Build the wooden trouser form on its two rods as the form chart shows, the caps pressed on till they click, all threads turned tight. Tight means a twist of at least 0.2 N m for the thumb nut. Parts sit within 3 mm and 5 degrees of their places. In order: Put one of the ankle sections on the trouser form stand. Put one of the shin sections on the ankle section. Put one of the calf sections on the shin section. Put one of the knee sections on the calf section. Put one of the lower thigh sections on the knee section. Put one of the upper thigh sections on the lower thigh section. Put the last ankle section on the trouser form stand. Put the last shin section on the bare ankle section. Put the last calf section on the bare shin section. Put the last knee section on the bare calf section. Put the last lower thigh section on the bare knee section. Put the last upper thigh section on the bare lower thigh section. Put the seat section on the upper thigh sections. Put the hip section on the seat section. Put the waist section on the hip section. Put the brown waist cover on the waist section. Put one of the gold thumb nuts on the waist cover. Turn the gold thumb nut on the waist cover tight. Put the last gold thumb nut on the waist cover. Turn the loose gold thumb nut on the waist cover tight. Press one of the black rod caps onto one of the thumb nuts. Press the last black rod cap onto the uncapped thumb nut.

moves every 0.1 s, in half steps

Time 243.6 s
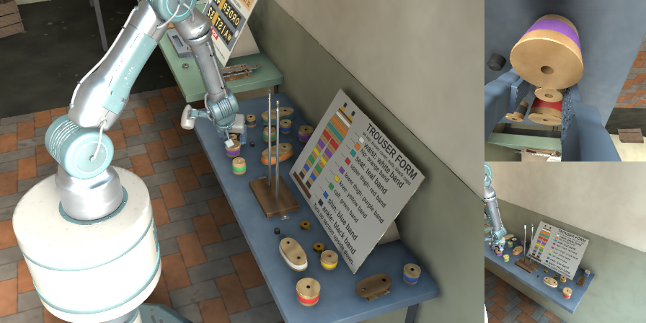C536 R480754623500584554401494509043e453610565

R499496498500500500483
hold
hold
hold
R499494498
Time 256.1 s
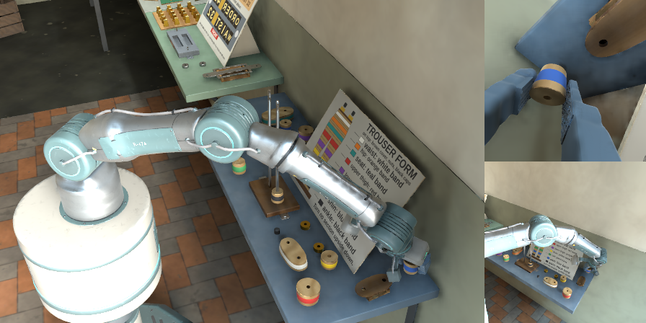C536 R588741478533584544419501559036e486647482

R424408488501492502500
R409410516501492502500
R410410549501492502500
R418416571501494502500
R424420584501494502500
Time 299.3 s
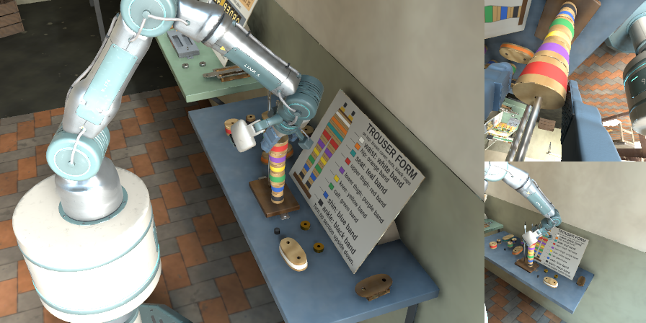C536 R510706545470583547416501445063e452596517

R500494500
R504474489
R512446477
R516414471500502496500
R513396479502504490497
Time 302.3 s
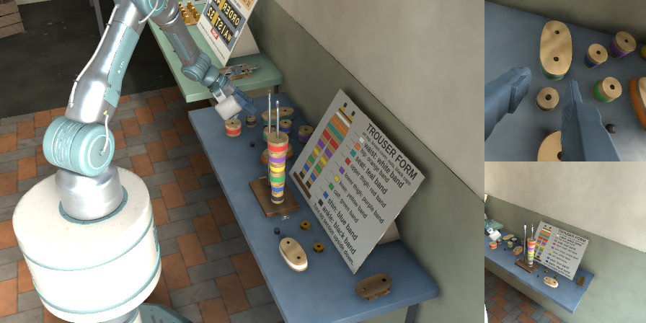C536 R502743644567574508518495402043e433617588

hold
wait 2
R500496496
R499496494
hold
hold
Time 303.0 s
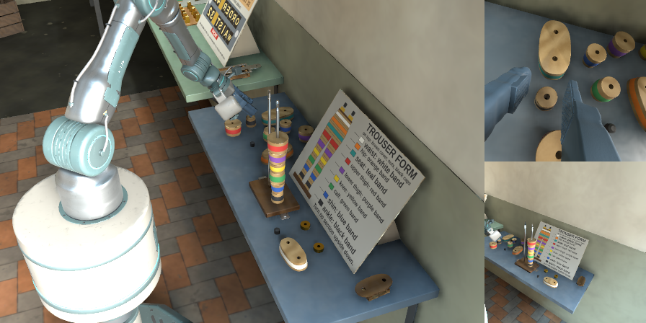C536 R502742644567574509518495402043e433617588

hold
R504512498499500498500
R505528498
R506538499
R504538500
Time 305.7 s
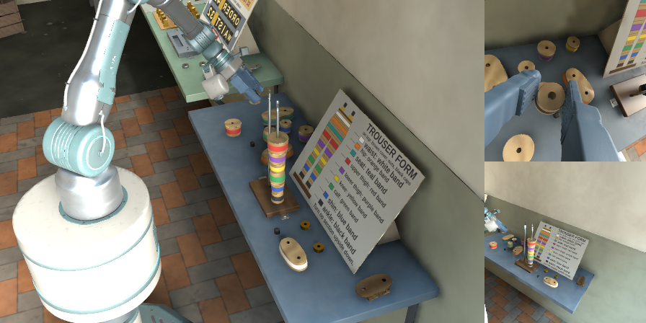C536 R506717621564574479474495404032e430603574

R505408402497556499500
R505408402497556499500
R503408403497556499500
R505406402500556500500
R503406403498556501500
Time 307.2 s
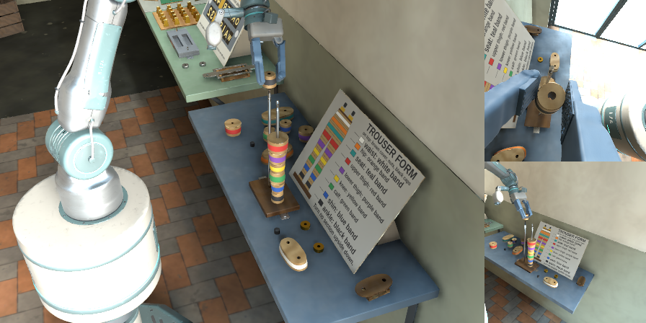C536 R509666556508573432402494481032e431590544

hold
hold
hold
R499504498
R499510498500502500500
R498514496
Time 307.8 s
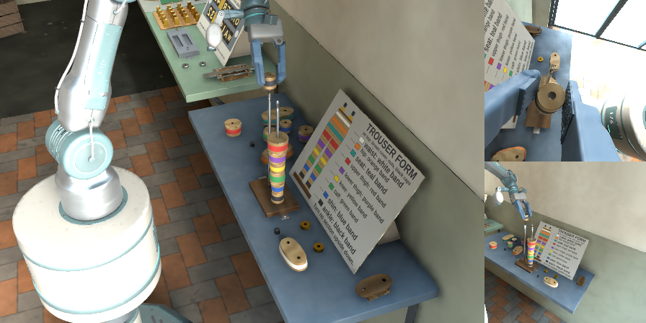C536 R509666556508573432402494481032e432590545

R498514496
R497514499
R497514499
hold
R499502498
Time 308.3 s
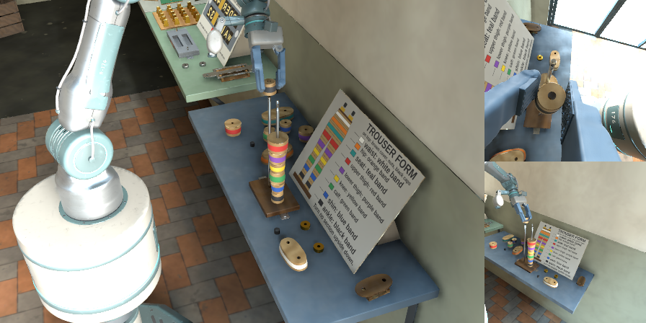C536 R509671556508573432402494482032e433590545

hold
hold
R497524499
R497554499
R499582498
R499596498
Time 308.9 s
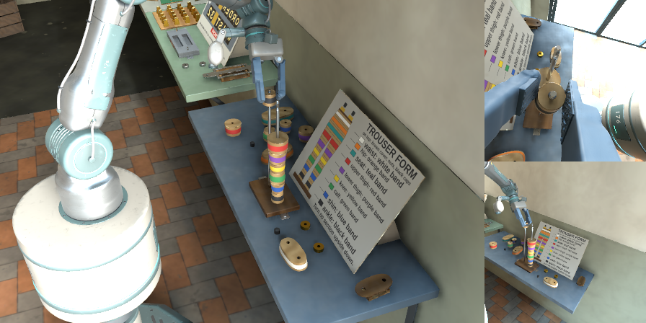C536 R509681556507573432402494483032e436592548

R499602498
R499604498
R499604498
R499604498
R500604500
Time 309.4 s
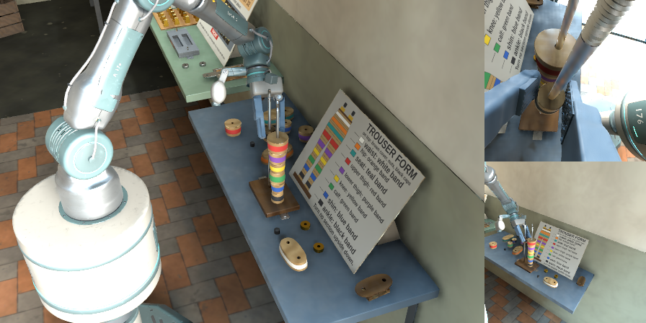C536 R509709556507573432402494483032e446601555

R500604500
R499602498
R499602498
R500600500
R500596500
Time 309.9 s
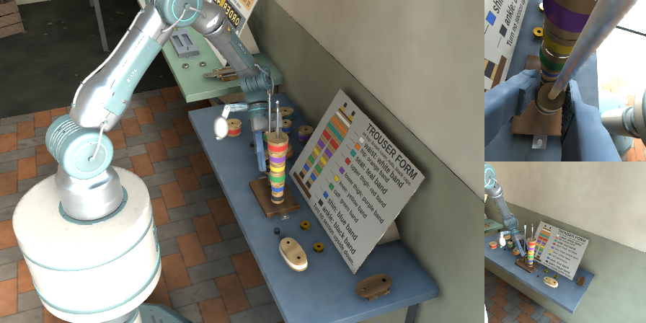C536 R509737556507573432402494483032e458614564

R500574500
R501550497
R499522498
R501506497
hold
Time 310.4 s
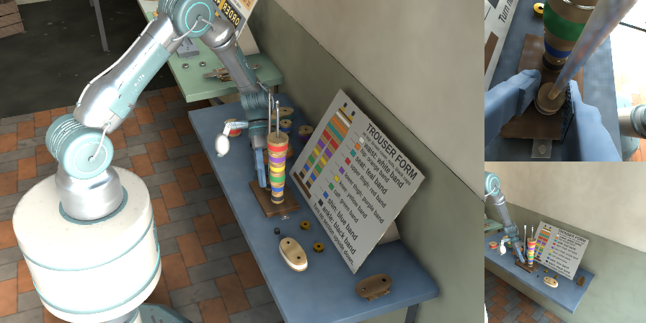C536 R509749556507573432402493483032e463622568

hold
R499500498500500500511
hold
hold
hold
R499484507
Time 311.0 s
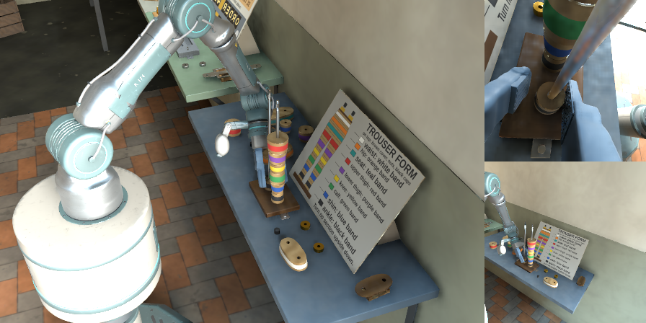C536 R508750556507573432402493483043e463622568

R495464524
R493440549502502495500
R495422572505504487500
R505430590513514470500
R519460601526526445500
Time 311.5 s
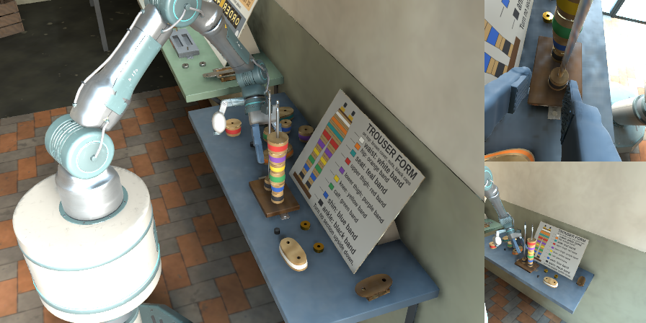C536 R508735571512575435401505487043e454615570

R530486607538536428500
R533496610550540425500
R534496612559544430503
R535496614564546437500
R534496616570548445500
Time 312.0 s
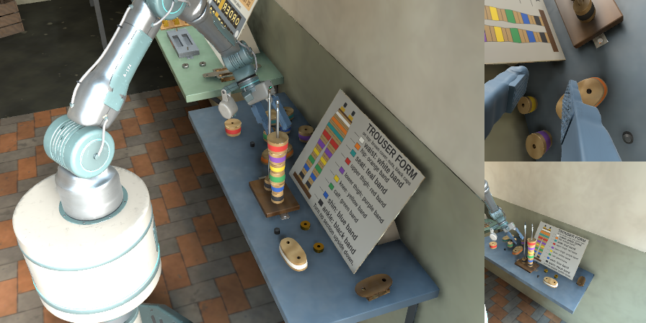C536 R517734600542581459427557537046e446613575

R534496616574548454500
R532496617578550463500
R532496617580554473500
R532502617580554484500
R530510612576552493500
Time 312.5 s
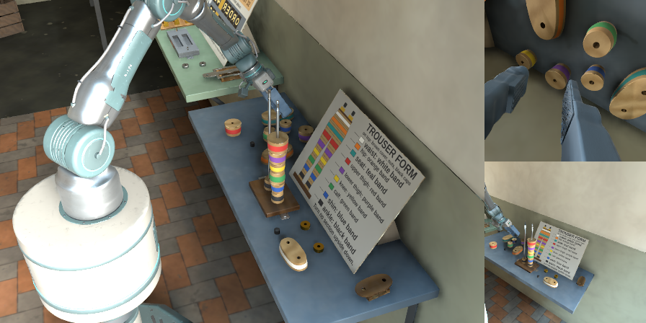C536 R526733631554583491476526593046e446617580

R524530583558540498500
R515548544531520501500
R507546510
R501524497504498498500
hold
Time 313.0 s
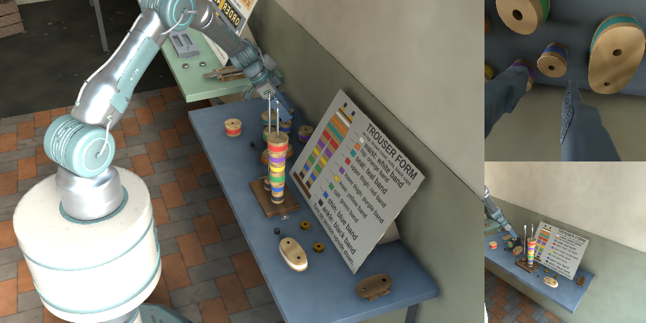C536 R530742643554584502494501600046e450625584

hold
R501496497
R501506497
R503520497
R503534497
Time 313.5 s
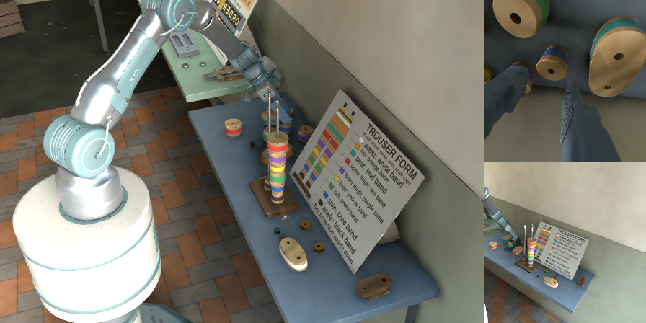C536 R530745643554584503494500600046e451626585

R503540497
R502536495
R502526495
R500516496
hold
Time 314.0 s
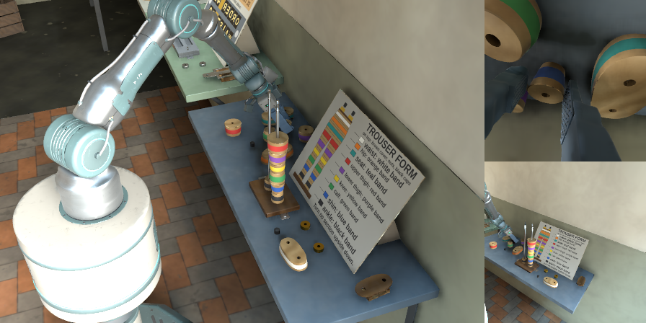C536 R531754642554584503494500600046e453631587

hold
hold
hold
R499498498501502502484
hold
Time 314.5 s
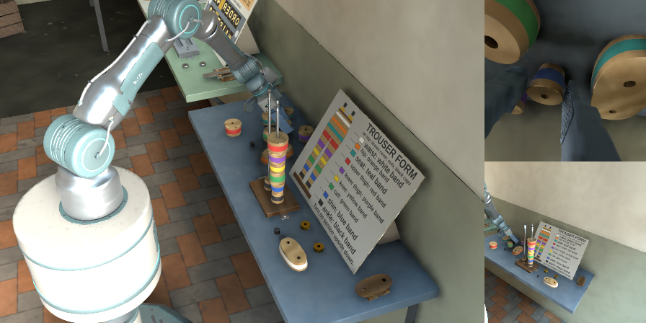C536 R531754642554584503494500600046e453631587

R501498497500500500500
R498496496
R498496496
hold
R499492498500500500492
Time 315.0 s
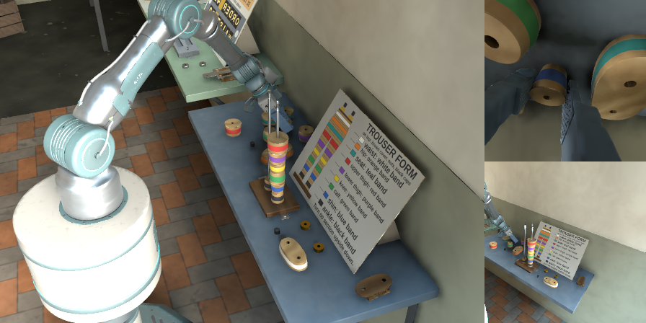C536 R531754642554584503494500600036e453631587

R499470498
R498444496
R495422485500506500500
R494410468500514500500
R492404447500526500500
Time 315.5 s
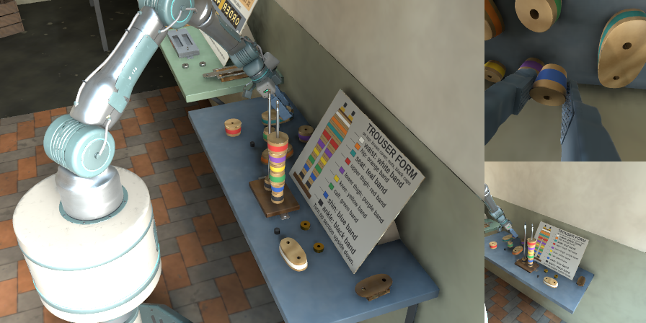C536 R530737638554584500501500600036e450622582

R487404427500534500500
R486406414500540500500
R484406409498542501500
R484408409498544501500
R484408409498544501500
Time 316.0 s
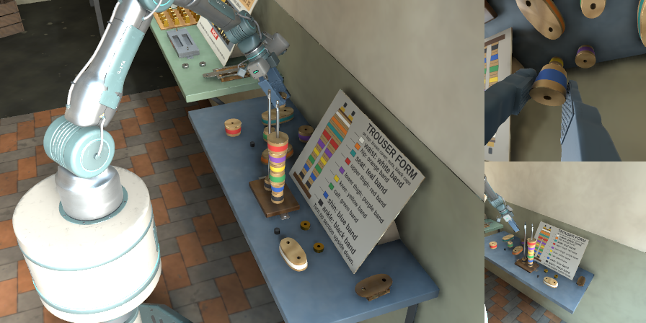C536 R526713617551584481536499593036e442606570

R484408409498544501500
R482406410498544501500
R482406410497544499500
R484406409497542499500
R482406410498542501500
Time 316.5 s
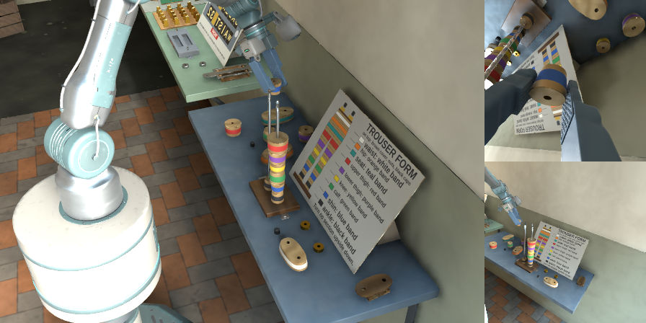C536 R522689594540584464568500573036e435596557

R482404410498544501500
R483406411498544501500
R483410411498542501500
R485424408497536499500
R491442406497530499500
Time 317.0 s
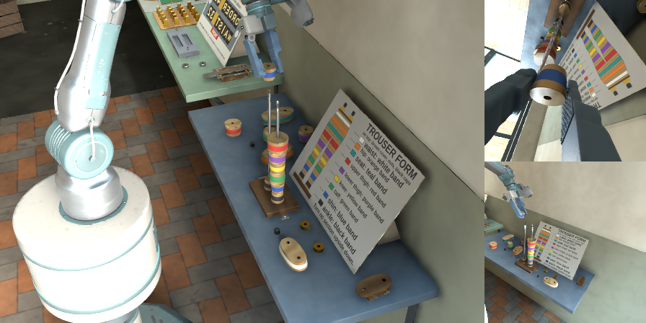C536 R518667571525584452589500545036e430589545

R499472415498518501500
R505496432498508501500
R503504462
hold
R497498499
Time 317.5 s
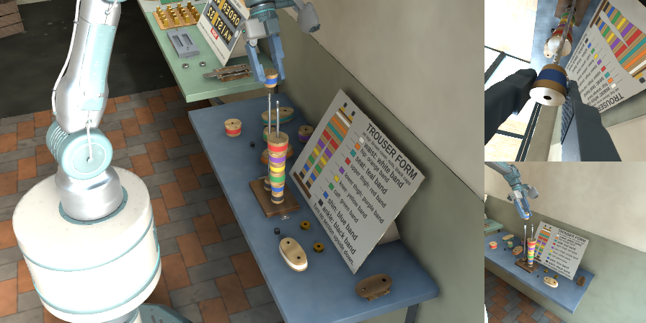C536 R518666559521584450592501540036e428587539

hold
R499498498
hold
R497500499
R497506497502500499500
R497512497
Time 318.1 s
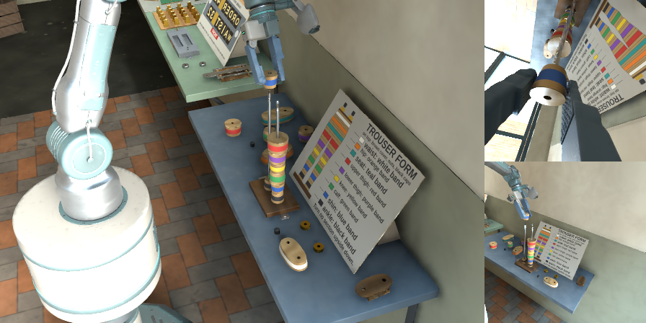C536 R518667559521584450592500540036e428587539

R497514497
R497516499
R498516501
R497512499
hold
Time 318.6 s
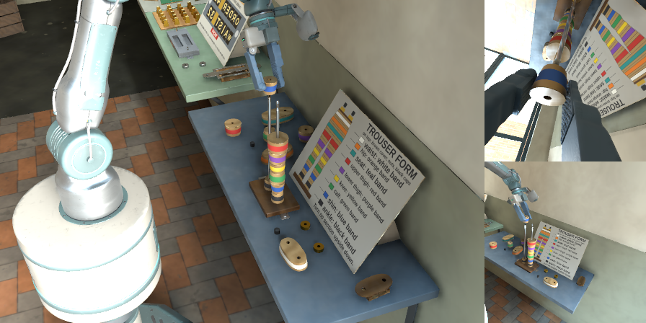C536 R518671559521584450592500540036e429588540

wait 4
R497498499
hold
hold
hold
R497526499
R497558499
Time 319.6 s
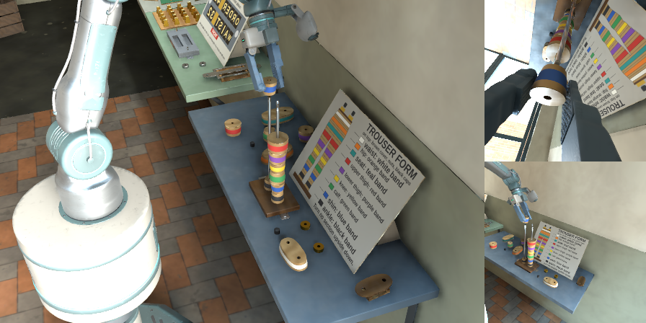C536 R518673559522584451592500540036e429588540

R500586500499500498500
R500600500
R497608499
R497608499
R497608499
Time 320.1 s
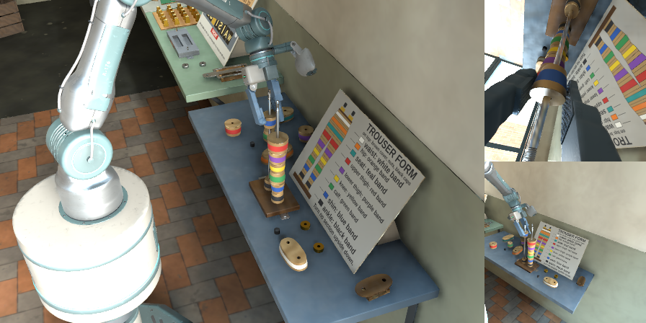C536 R518700559522584450592500540036e438593546

R499608498
R499608498
R497606499
R500604500
R500600500
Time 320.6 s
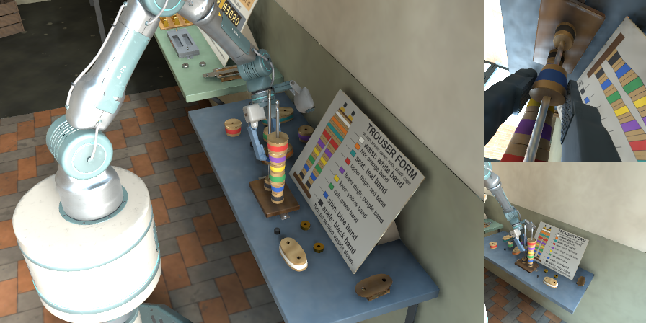C536 R518726559522584450592500540036e451604555

R499580498
R499554498
R497524499
hold
hold
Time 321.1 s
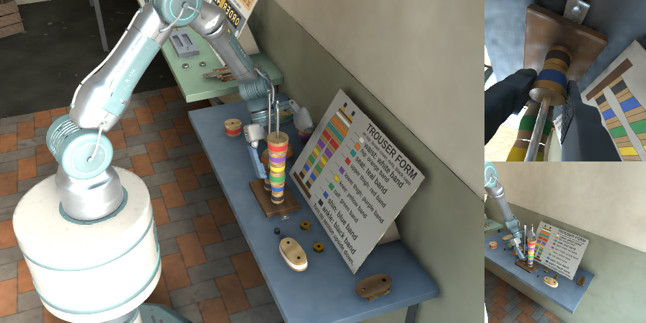C536 R518742559522584450592500540036e457610559

R499498498
R499498498500500500511
hold
hold
hold
R498492501
